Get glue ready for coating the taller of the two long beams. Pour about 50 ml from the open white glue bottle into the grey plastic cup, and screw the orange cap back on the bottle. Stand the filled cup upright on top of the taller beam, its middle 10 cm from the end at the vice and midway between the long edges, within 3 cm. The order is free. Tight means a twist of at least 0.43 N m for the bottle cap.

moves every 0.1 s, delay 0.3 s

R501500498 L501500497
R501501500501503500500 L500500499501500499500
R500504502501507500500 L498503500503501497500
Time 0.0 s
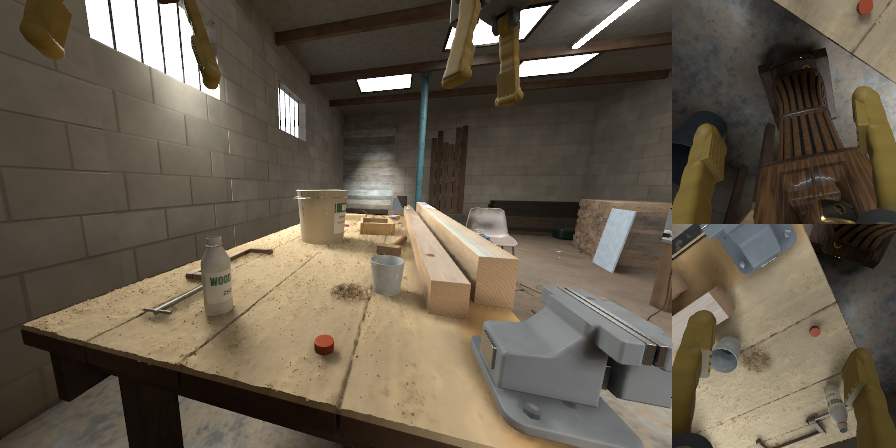C509 R546471327500600498413499451100e530407251 L456473309499600500587500549100e452415229

R499507504502512499500 L496507502504501494500
R498508506503515499500 L494508503505501493500
R498510508504518499500 L492510504506501492500
R498512509504520499500e490509522 L491512505508501490500
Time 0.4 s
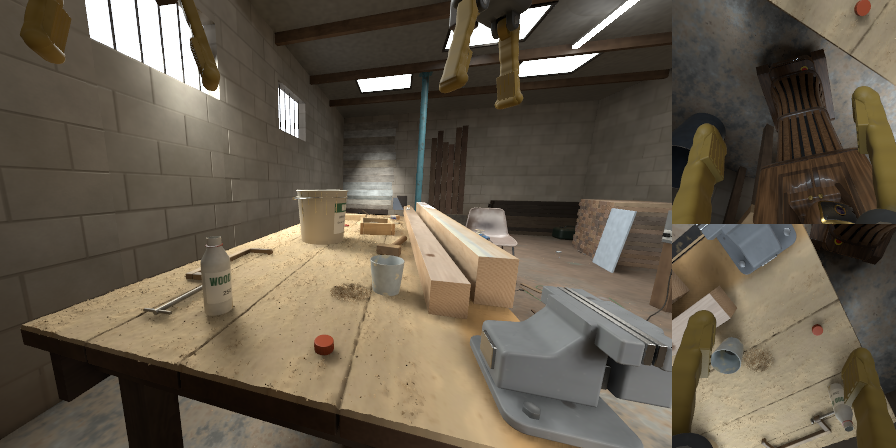C509 R546472328500600499411500455100e529407251 L455474309501600502587498549100e451415229

R498513510504522499500e493508522 L491513506509501489500
R497514510505523500500e497505521 L490514507509501488500
R497514510505523500500e496506521 L489514507509501488500
R498514510505523500500e498505520 L489515508510500488500
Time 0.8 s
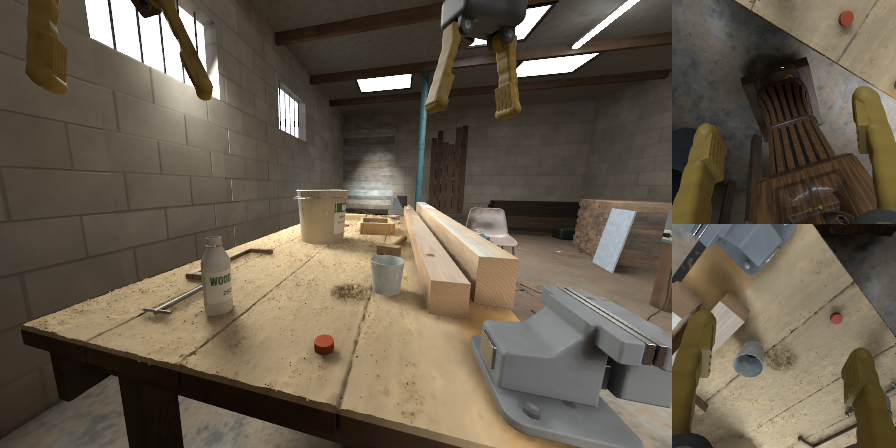C509 R545475331502600503403502476100e526409253 L452477311512599509587485547100e445415227

R498514510505523500500e496506521 L489515508510500489500
R497514510506523500500e497506521 L490515508510499489500
R498514510506523501500e495507521 L490515508510499489500
R498514510506522501500e497507521 L489517509511499489500
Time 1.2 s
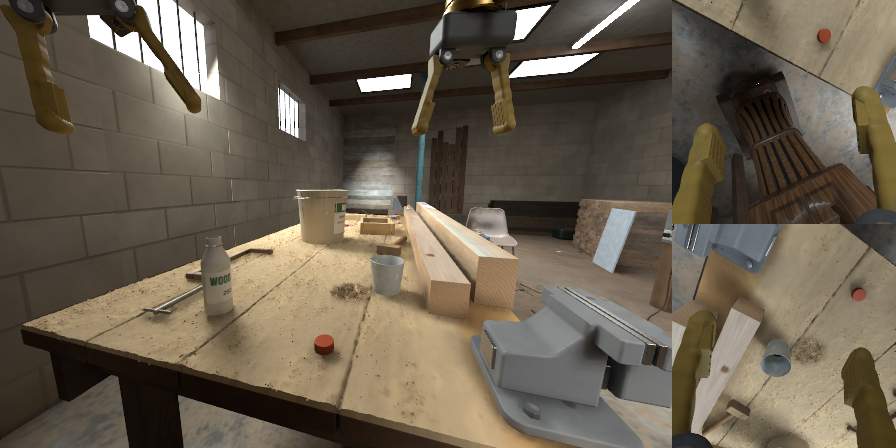C509 R544481335504600507400503504100e526410255 L448483315526594519584468543100e434416225

R498513510507522501500e499506521 L488517509511498490500
R497513510507522501500e499506521 L488518510512497490500
R497513510507523502500e497506522 L489519510512497491500
R497514510507523503500e495508523 L489520511512496491500
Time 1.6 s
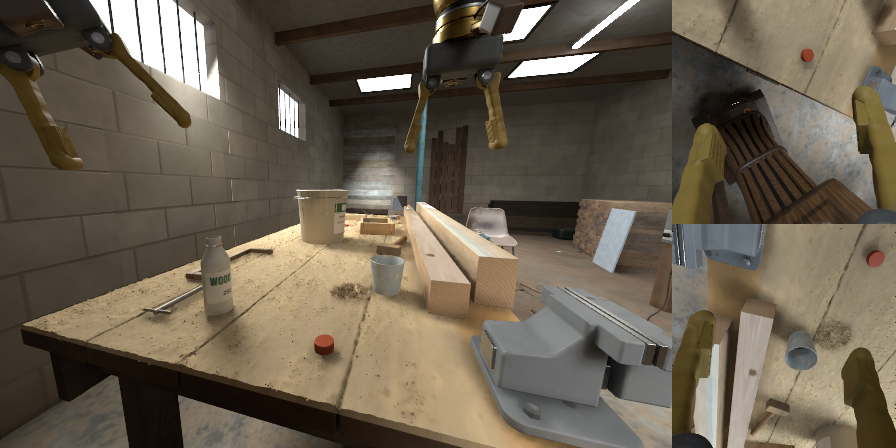C509 R543486339506599513405501531100e526410256 L444489318539587531578452539100e423420224

R498514511507522503500e494509523 L489522512513496493500
R498514511508522503500e493510523 L489523514513495495500
R498513511508522503500e493510523 L489525514513494497500
R497513510508522504500e493510523 L490525515514493499500
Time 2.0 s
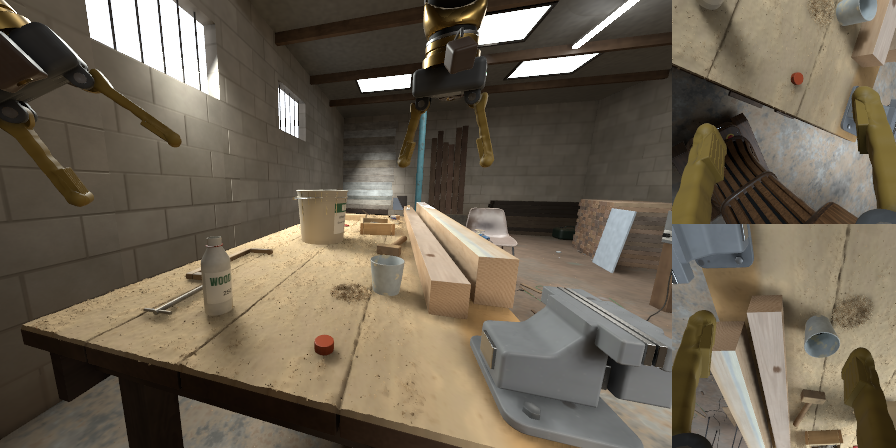C509 R541491343508598519417496556100e526410258 L440496323546577544570438534100e412427223

R497514510508522504500e493511523 L491526515513493502500
R497514510508522505500e492512523 L493525515513494505500
R498514510508521505500e492512524 L495524515512494507500
R498513511508521505500e491512524 L497523514511495509500
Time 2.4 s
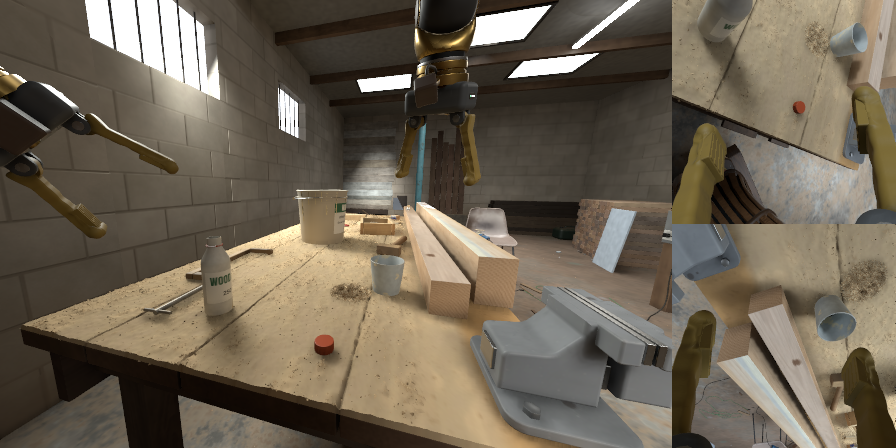C509 R540496348510596525435487575100e526411261 L436505329546567559566430528100e404435223

R498513511509521506500e488514523 L498521512510495510500
R498513511509521506500e489515523 L499519511509495511500
R497513510509521507500e488516522 L500518511509496512500
R497513510509520507500e488516522 L500517510508496513500
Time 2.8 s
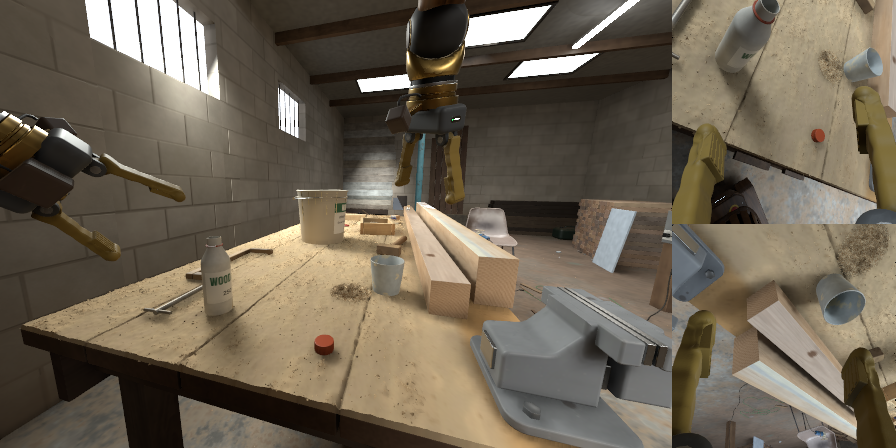C509 R539501352512594531458476588100e525412264 L434513334536561570570432523100e401441227

R498514510509520507500e488516523 L501516510508497513500
R498513510510520508500e487517522 L501515509508497514500
R498513510510520508500e484519522 L502514509507498514500
R497513510510520509500 L503514508507498514500
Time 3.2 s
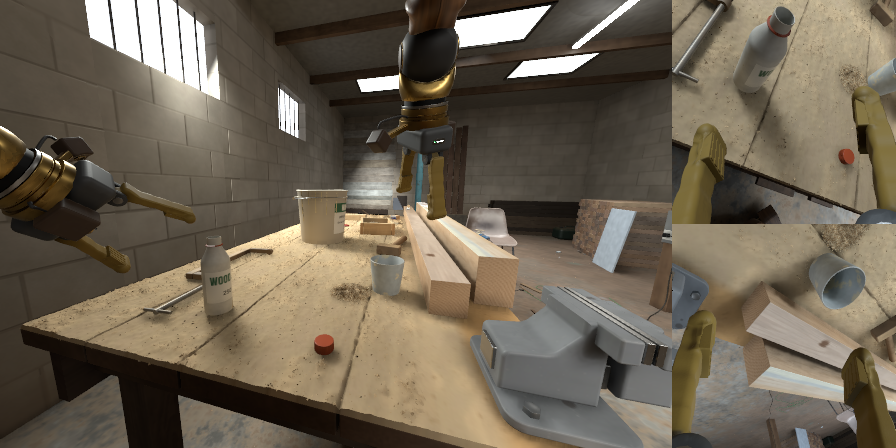C509 R538506356514591538483464592100e523414267 L434520339524558578578441520100e405443232

R497513510509520509500 L503513508507499514500
R497513510509519510500 L503513508506499514500
R498513510510519510500 L503512508506499514500
R498513510510519510500 L504512508506499514500
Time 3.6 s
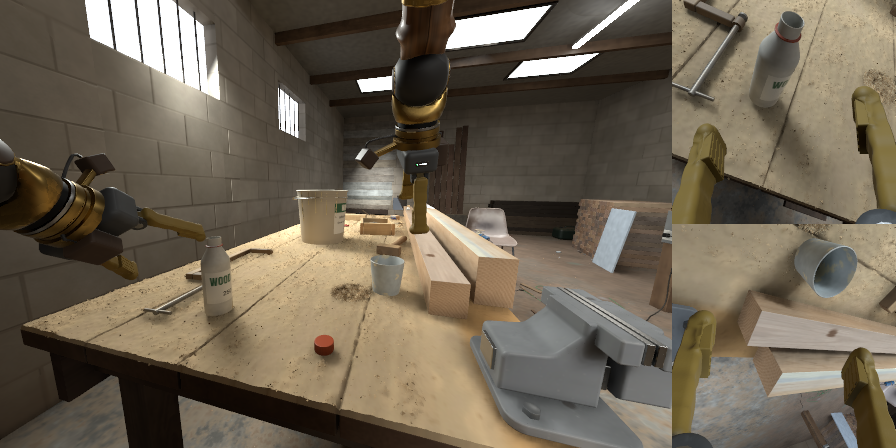C509 R537511360515588545510453588100e520417270 L434526342513553584586453517100e412443239

R499513510510519510500 L504512507506499514500
R498513510510518511500 L503512507506500514500
R498512510510518511500 L504511507506500514500
R499513510510518512500 L504511507506501514500
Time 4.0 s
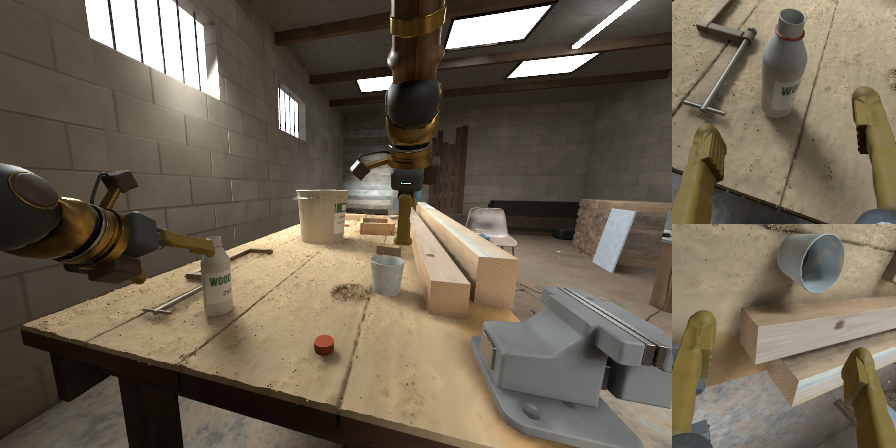C509 R536516364516584551535447577100e517421273 L435531346503549587593467515100e420445245

R499513510510518512500 L504510506505501514500
R500513509510518512500 L504510506505501513500
R501513509510518512500 L504509505504501511500
R502514508510518512500 L504507504504501509500
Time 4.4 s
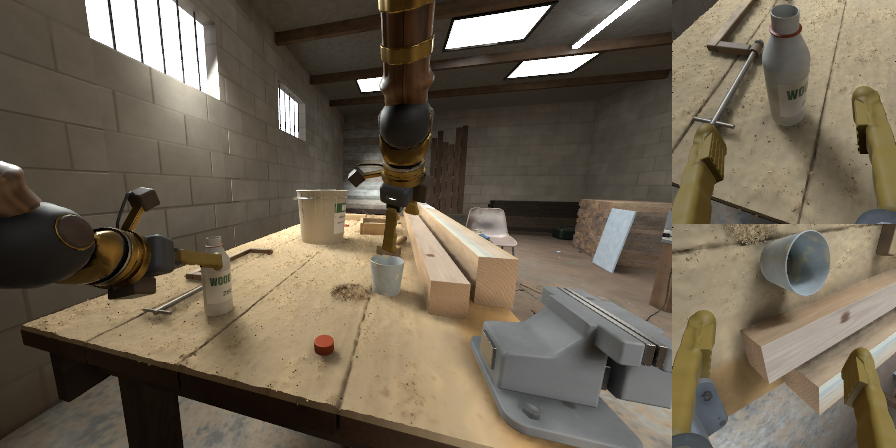C509 R534521368517580557558445560100e515425277 L436535349496542591598482512100e429448251

R501514508510518513500 L503505503503500508500
R502514508510517513500 L503504502503500507500e502522508
R502514508510517513500 L503503501502501505500
R502514508510517513500 L501502500
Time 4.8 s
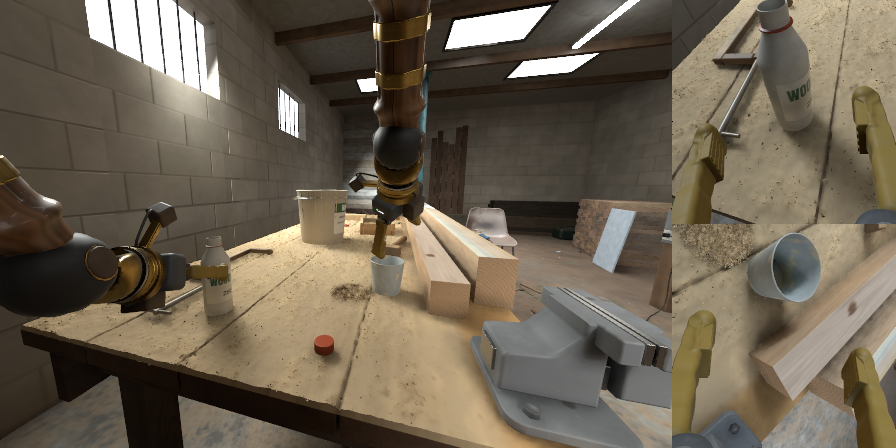C509 R534526372519576562576449539100e516427282 L437538351492537593599494510100e435453255

R500514508510516513500 L500500499501500501500
R501513508511516514500
R501514508511516514500
R500513508511516514500 L502499499500500500500
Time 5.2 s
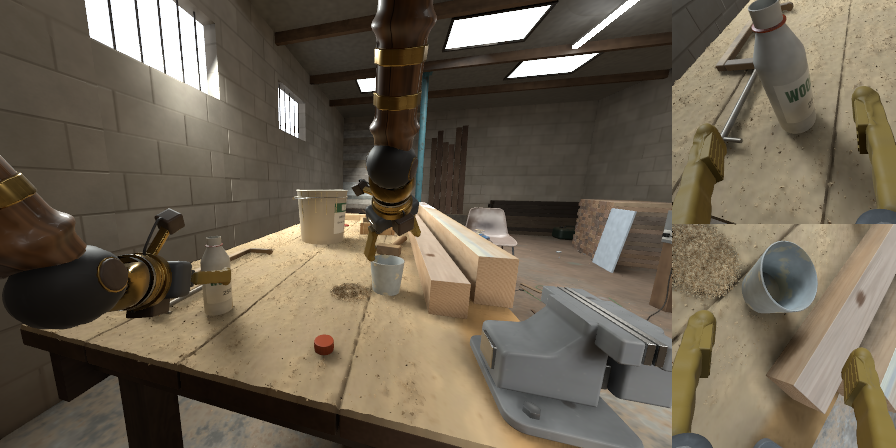C509 R532530376521571567590459516100e521429289 L437539352491534594600500510100e436455257

R499512509511515514500 L501499499
R499512508510515515500
R500511508510514514500
R500510507509512512500
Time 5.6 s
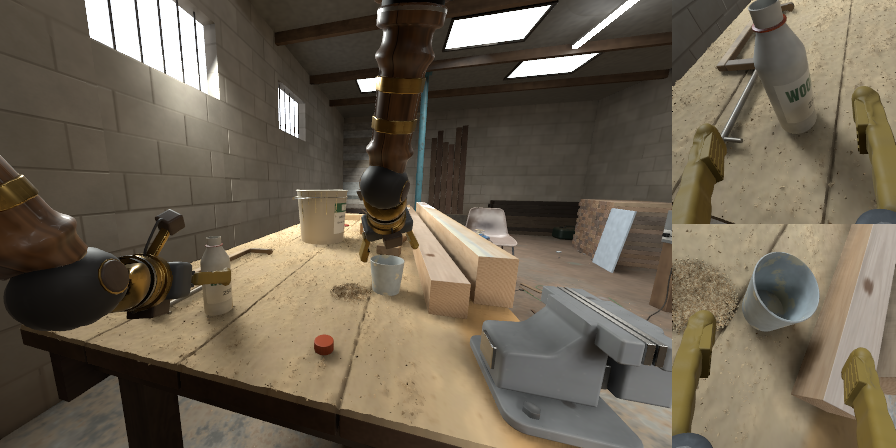C509 R531535380523566572596474494100e526432296 L437540352491534594599500510100e436456257

R499509505507510510500
R500507504506509509500
R501505503505507507500
hold
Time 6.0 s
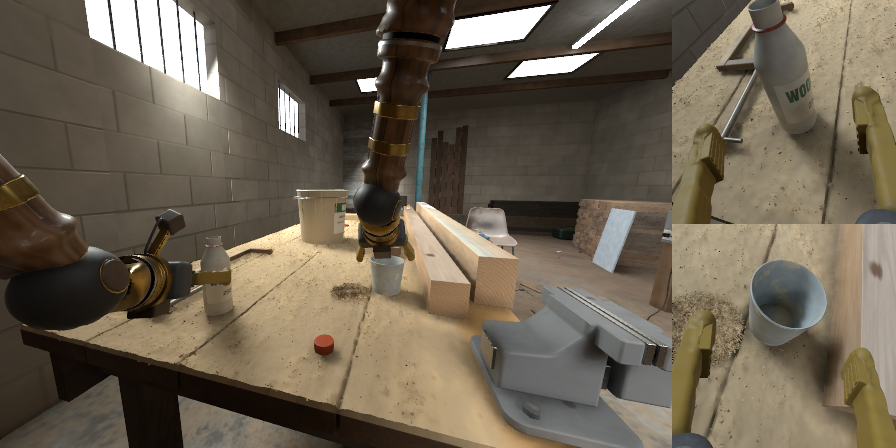C509 R530539383524561575597491476100e529437302 L437540352491534594599500510100e436456257

hold
hold
hold
hold
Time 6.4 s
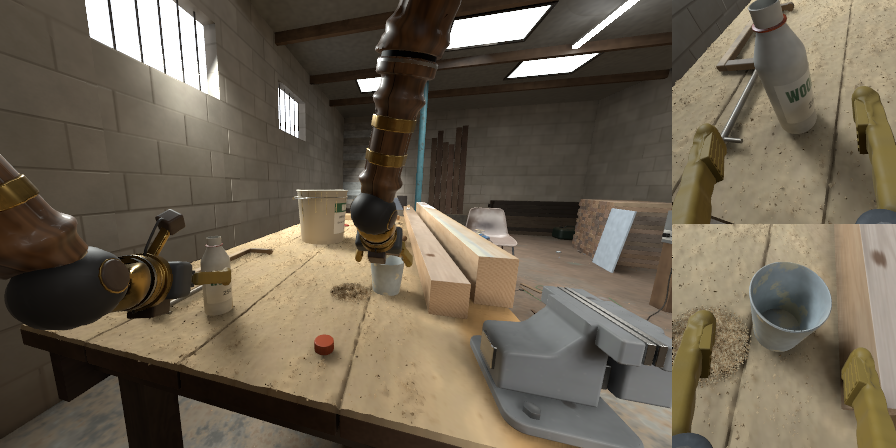C509 R530541385526559577595500468100e529441304 L437540352491534594599500510100e436456257

L501498498
R503498497 L501498497
R503498496
hold
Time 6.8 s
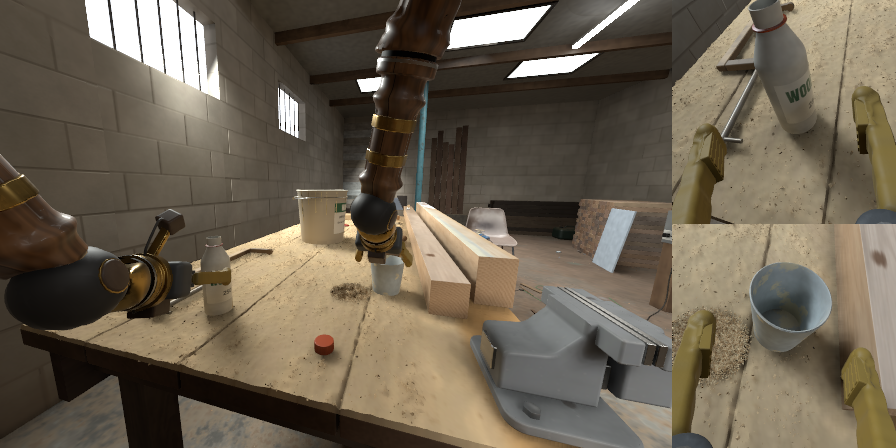C509 R530541385526559577595500468100e529441304 L437540352491534594599500510100e436456257

hold
hold
R504507504504500499500 L501503508
R507514512507500498500e497535519 L500508520
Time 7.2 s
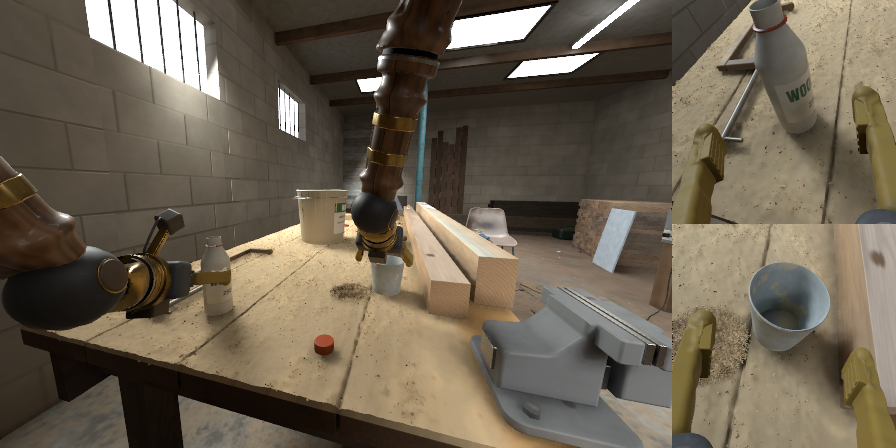C509 R530540384526559577595500468100e530440304 L437539352491534594599500510100e436455257

R510525522511500496500e505551529 L500514534e497548512
R512529529513500496500e512560532 L499515542e496558511
R513529530511500497500e511561528 L498512542
R513524529507500498500 L497507538
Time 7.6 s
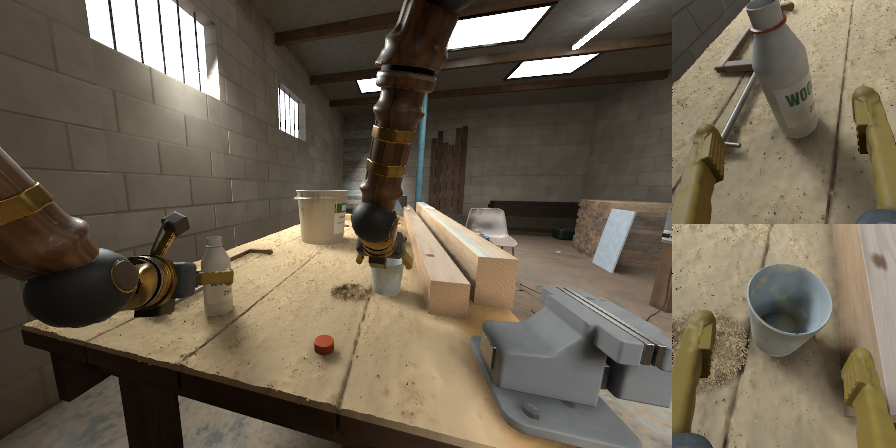C509 R531543387526555579595500469100e530443306 L437541356491534594599500510100e437458258

R511518525 L498503532
R509514520 L498501524
R507508512 L500499514
hold
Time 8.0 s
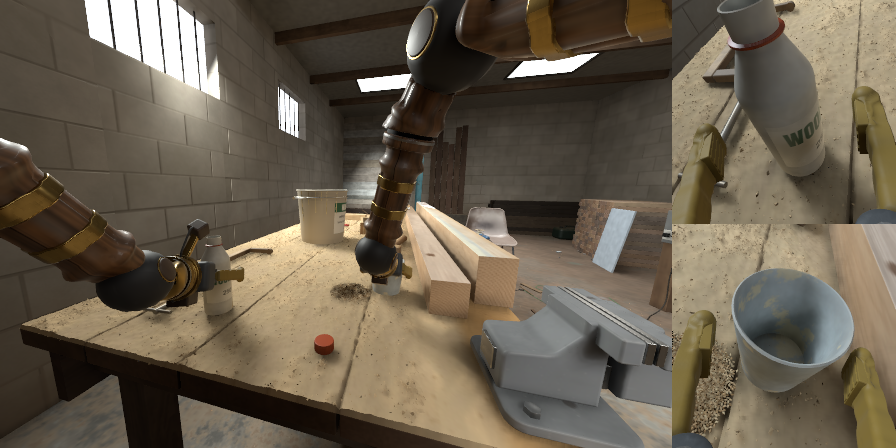C509 R535553398529544585595500468100e534459315 L436546371490534594599500510100e437472261

R502500499
hold
hold
hold
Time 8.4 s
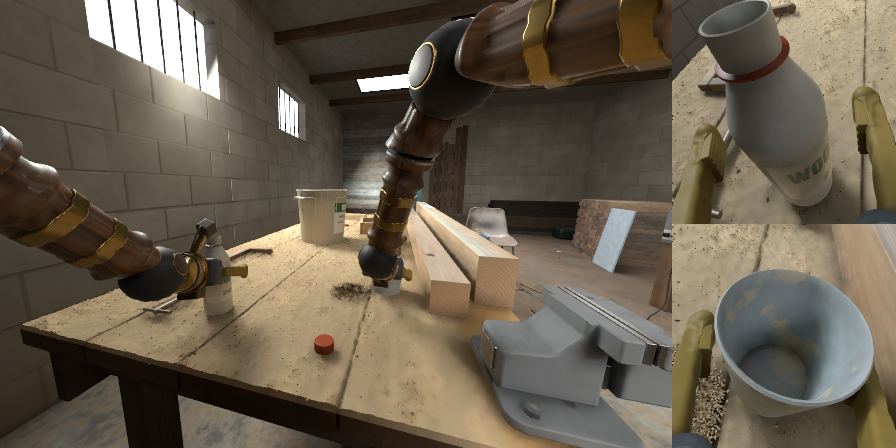C509 R537556403528544585595500468100e536465317 L435546377491534593599500510100e440480262

hold
R502498497500500500484 L502498496500500500460
L502498496500500500460
L502498496500500500460
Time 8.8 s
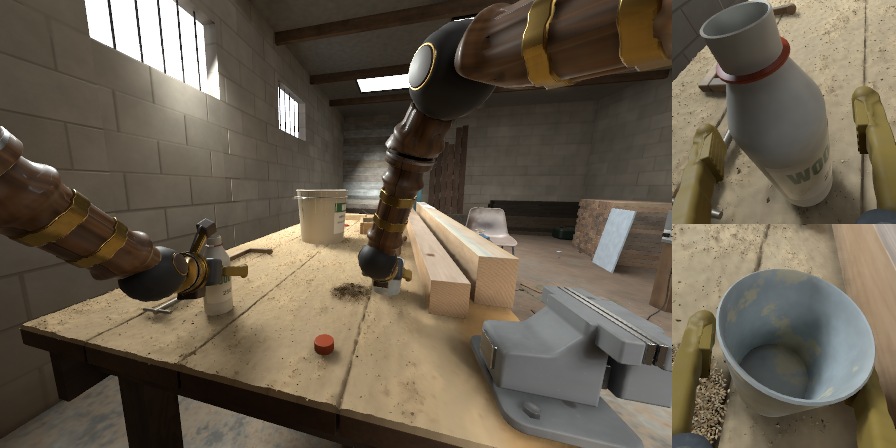C509 R537557403528544585595500469100e536465317 L435546377490534594599500510100e440480262

L502497496500500500462
R502499498
hold
R502499498500500500497
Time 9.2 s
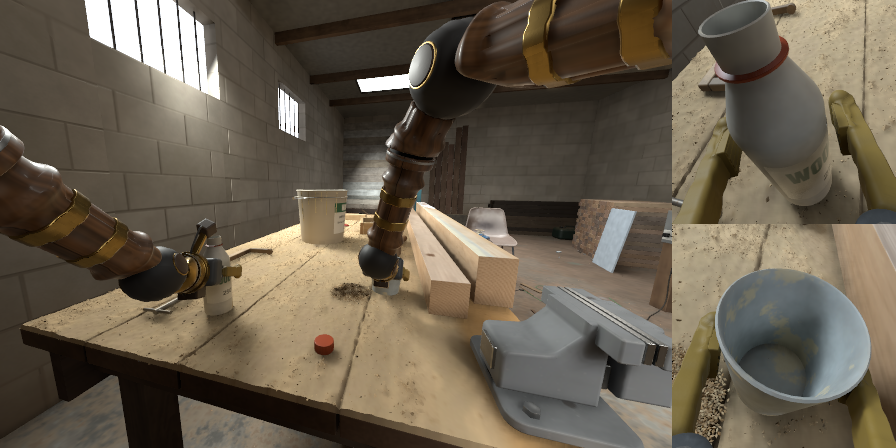C509 R537556403528544585595500469087e536465317 L435546377490534593599500510059e440480262

R502499498500500500497 L501498496500500500496
Le498523499
Le491526497
Le485530496
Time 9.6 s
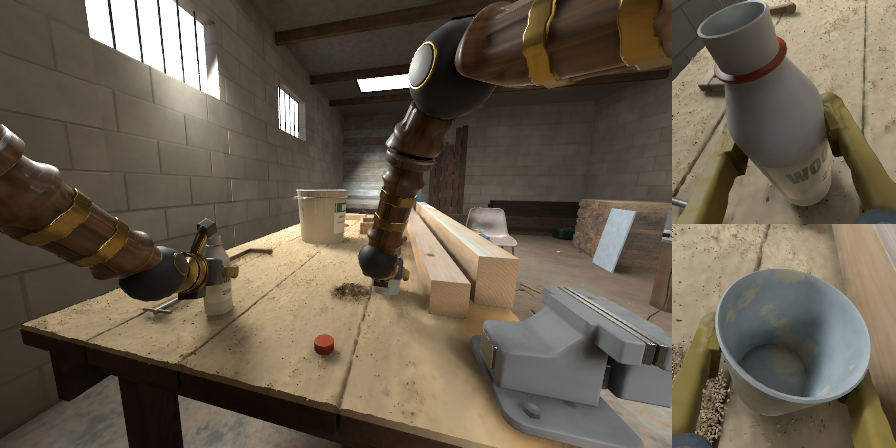C509 R537556403528544585595500469086e536465317 L435546377490534593599500510053e440480262

Le484532495
Le486533495
Le489534495
L500499496e492534494
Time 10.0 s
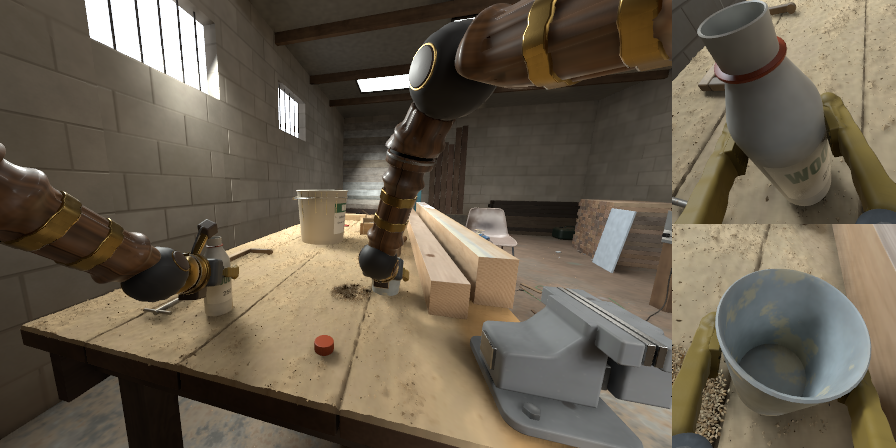C509 R537557403528544585595500469086e536465317 L435547377490535593599500511053e437481262

Le496533495
Le499533496
R502493498 L500494496
R502484498 L500485496e503510500
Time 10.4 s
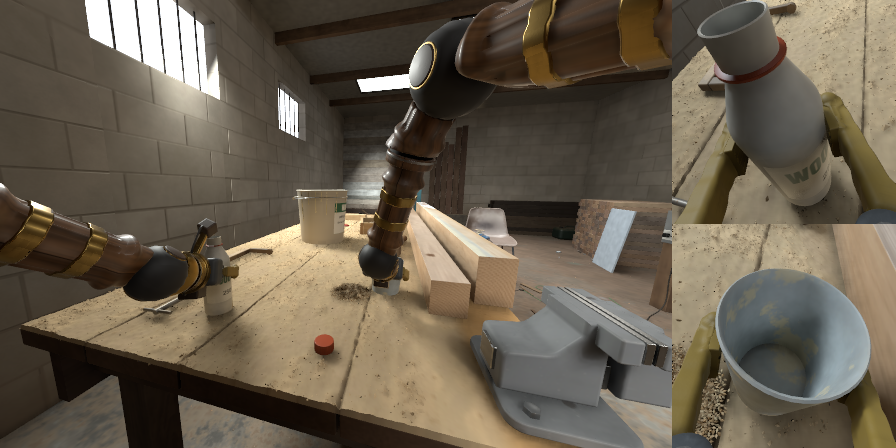C509 R537556403528544585595500469086e536465317 L435546377490535593599500511053e429486259

R498471495501499500500 L503471495500501502500e502492501
R492460488501495500500e505477495 L506461492500503506500
R482460479500490500500e512472495 L511461488499505511500
R473469469500484500500e523478499 L513471484499507516500
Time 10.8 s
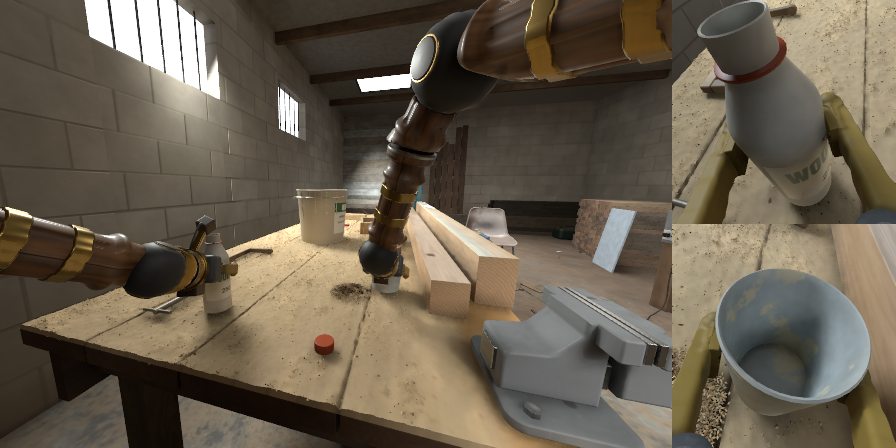C509 R537554403528544585595500469086e536463316 L435544377490534593599500510053e425490257

R465482463500480500500e531490504 L517482482498508519500
R460490460500478500500e533500507 L517491482498508520500
R459493460500477500500e522504506 L517495482498509520500
R459496459500477500500e514507505 L517497482499509520500
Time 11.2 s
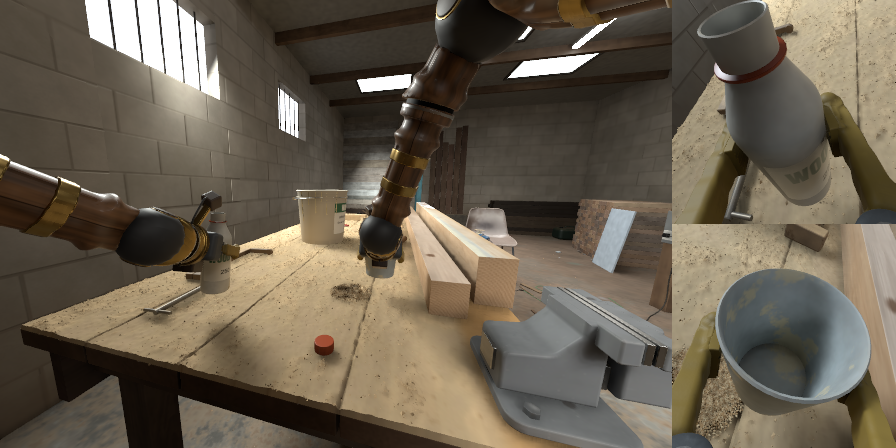C509 R529542396516544588598500482086e541451314 L438532374492534594599514504053e422479256

R459498458501477500500e509509505 L517498481499509520500
R458500458501477500500e504511505 L518499481499509520500
R459501458500477500500e497510504 L518499482498508521500
R459501457500477500500e491508503 L518500482498508521500
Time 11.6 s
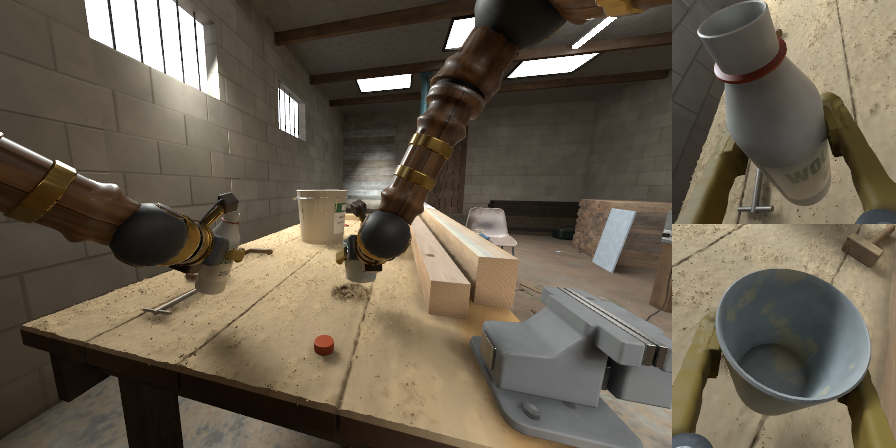C509 R514540382492544589600500509086e553447315 L444531368493533594593537493053e422471256

R459501457500477500500e488507502 L518499482498508521500
R460502457500477500500e487508502 L517499482498509520500
R460501458500477500500e486508502 L517500482499509520500
R462501459500478500500e486508502 L515500483499508519500
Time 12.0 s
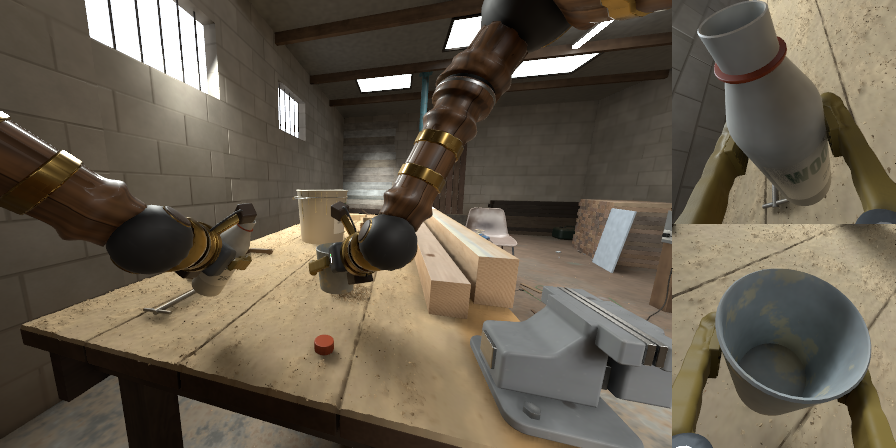C509 R500540368468544584594500535086e555448315 L450531362495533594579559484053e426464256

R467500465500482500500e487508502 L514500485499507516500
R476500473500486501500e489508502 L511499488499505512500
R484500482500491501500e491507502 L508499492499503508500
R493500490 L504498495
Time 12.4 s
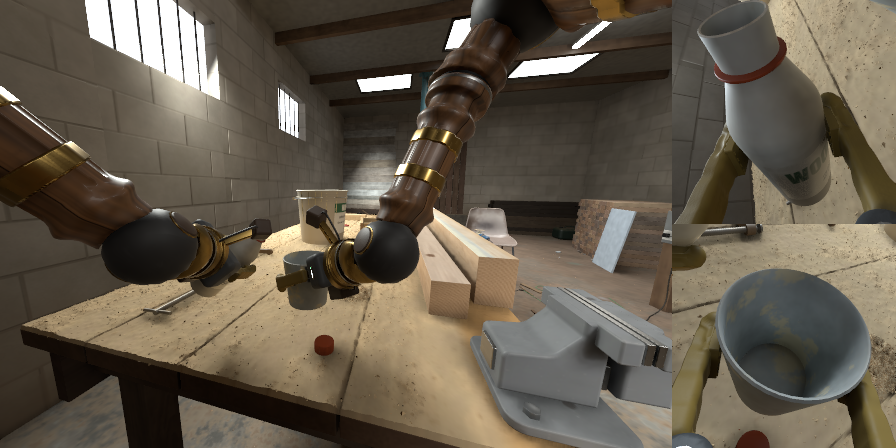C509 R486541354447544573581499559086e552448315 L456531357496534594561575475053e431458256

R498500495500498500500
hold
R501499499
hold
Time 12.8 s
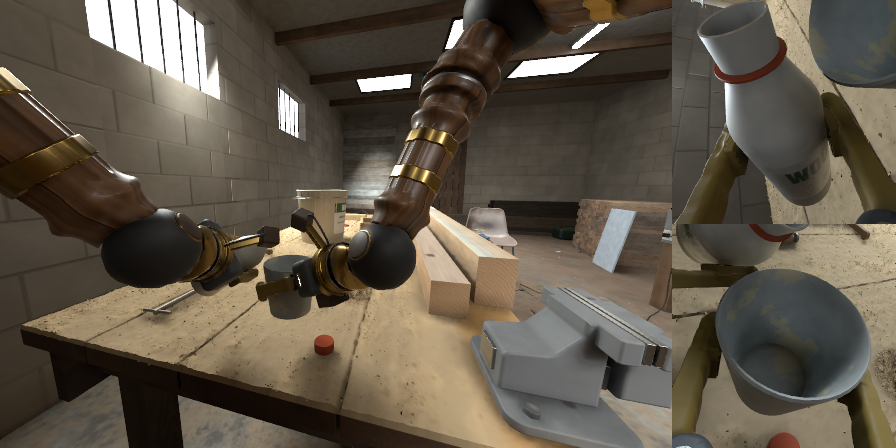C509 R480541349440544567574500567086e549449315 L458531354497534594553580472053e434455256

hold
hold
hold
hold
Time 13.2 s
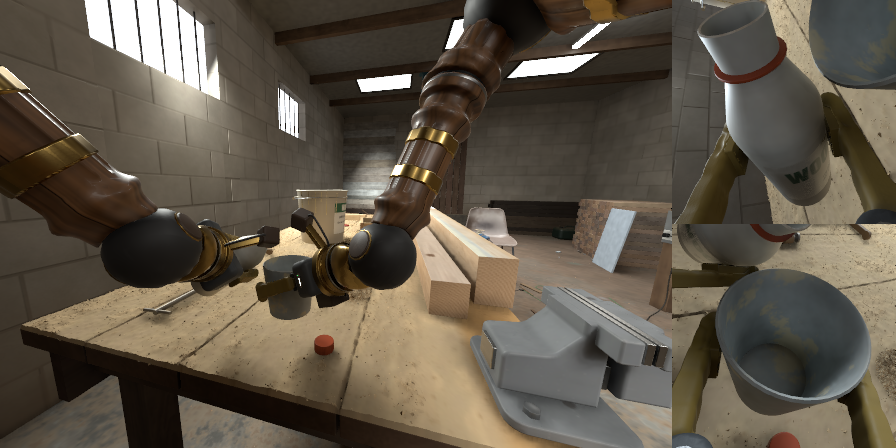C509 R480541349440544567574500567086e550449315 L458531354497535594553580472053e434455256

hold
hold
hold
hold
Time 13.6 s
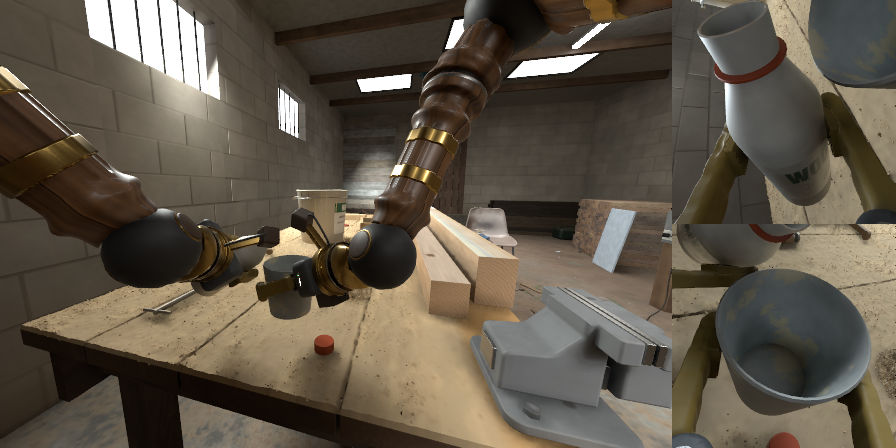C509 R480541349440544567574500567086e550449315 L458531354497535594553580472053e434455256

hold
hold
hold
hold
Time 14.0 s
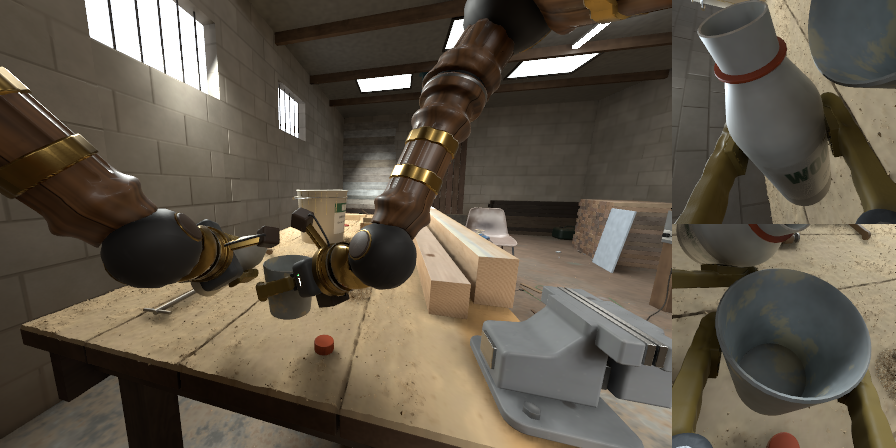C509 R480541349440544567574500567086e550449315 L458531354497535594553580472053e434455256

L500498499500502504500
L499498500500503508500
L499496500500505514500
L500494500500506517500
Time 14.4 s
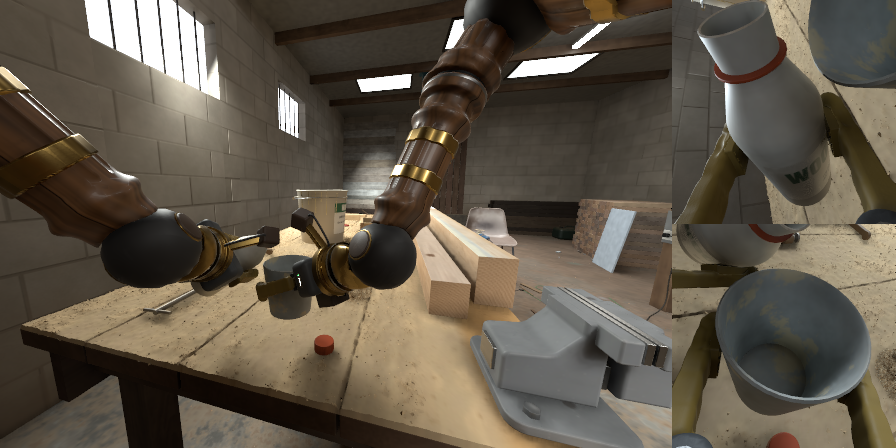C509 R480541349440544567574500567086e550449315 L458531354497535594553580472053e434455256

L501491501499507520500e511502504
L503490501499507521500e507504503
L504489502499507522500e503506503
L506488501499508522500e503506503
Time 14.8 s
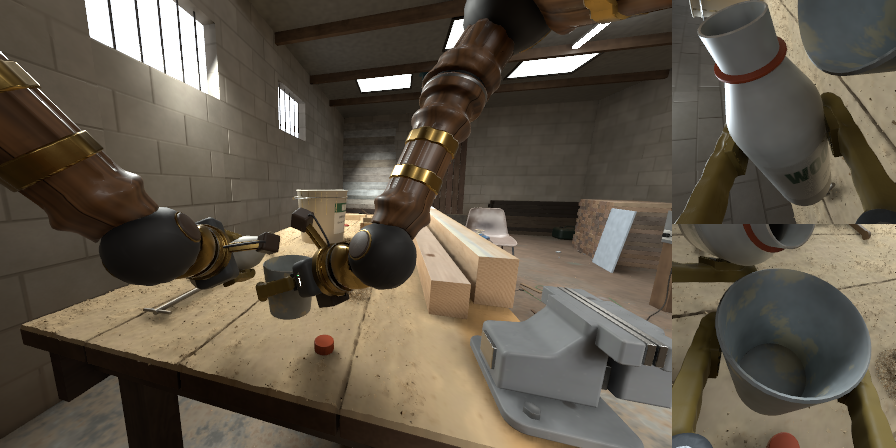C509 R480541349440544567574500567086e550449315 L457531355497534594538587469053e437453256

L508487501499508522500e503505503
L509486501499508522500e502506503
L511486501500508521500e500507503
L511486501500508521500e500507503
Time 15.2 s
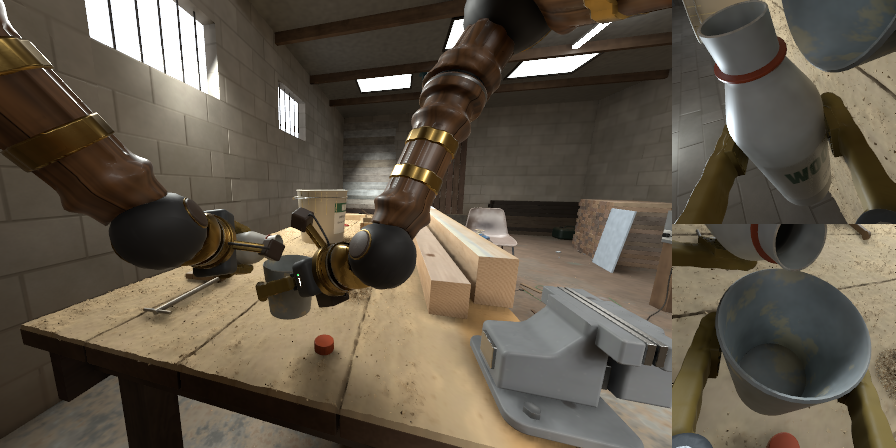C509 R480541349440544567574500567086e550449315 L459527356497535594511593466053e440451256

L511487501500507520500e506506504
L510488501499507519500
L509490500499506515500
L506492499499504512500e507506504
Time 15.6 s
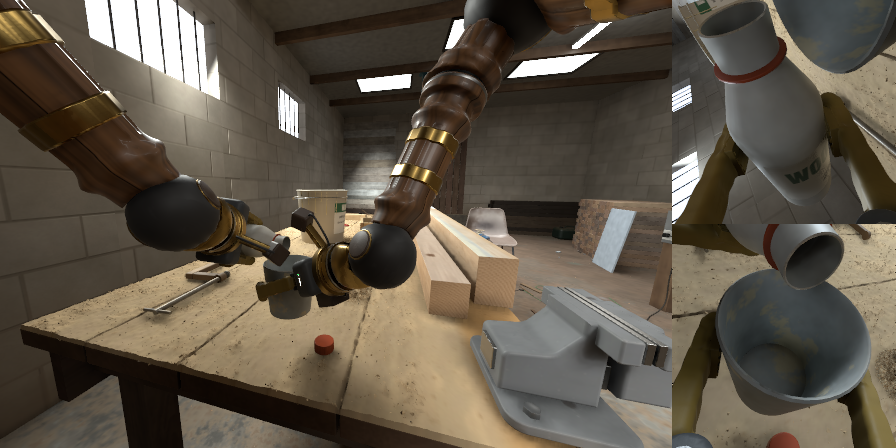C509 R480541349440544567574500567086e550449315 L462523357497534594483592466053e442449255

L503494499500502507500
hold
hold
hold
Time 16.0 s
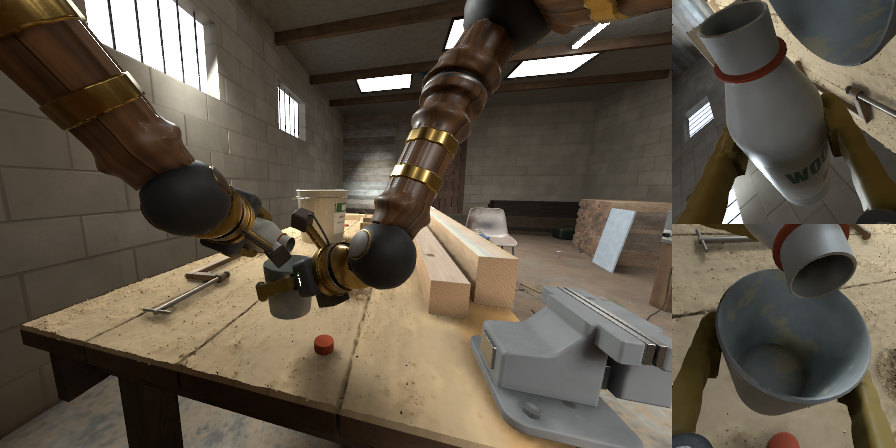C509 R480541349440544567574500567086e550449315 L464520358496535594465587466053e446445255

hold
hold
hold
hold
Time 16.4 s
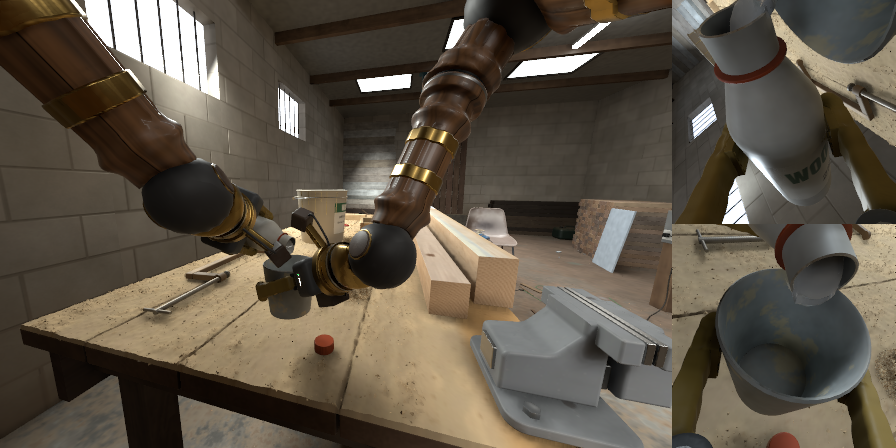C509 R480541349440544567574500567086e550449315 L464520358496534594463587467053e446445255

hold
hold
hold
hold
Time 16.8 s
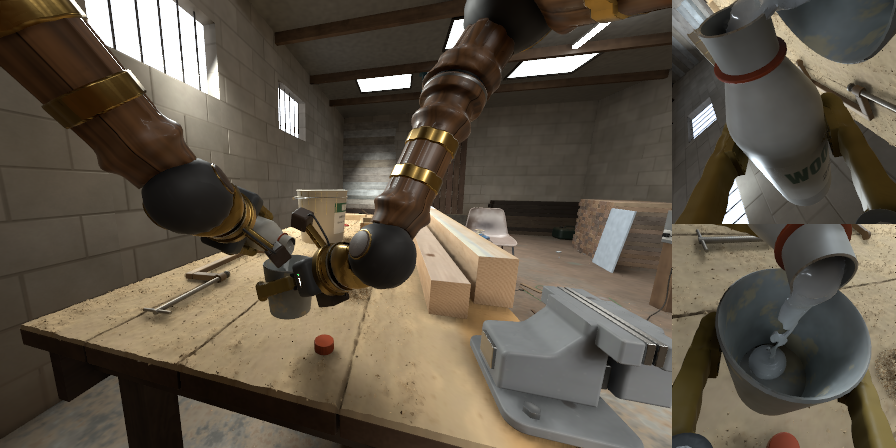C509 R480541349440544567574500567086e550449315 L464520358496534594463587467053e446445255

hold
hold
hold
hold
